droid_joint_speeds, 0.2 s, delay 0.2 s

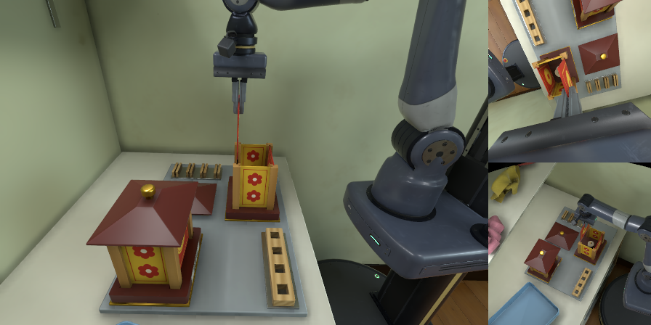R joints 15 22 76 0 82 -97, 483 -115 294, 0 0 -100, 99 -15 0, 2. Torso joints 469. Base. Camera 563 449 477, -15 -85 -50, -99 15 4

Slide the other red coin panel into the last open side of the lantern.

[-0.01, 0.00, 0.07, 0.00, -0.07, 0.01, 1.00, 0.000, 0.000, 0.000, 0.00]
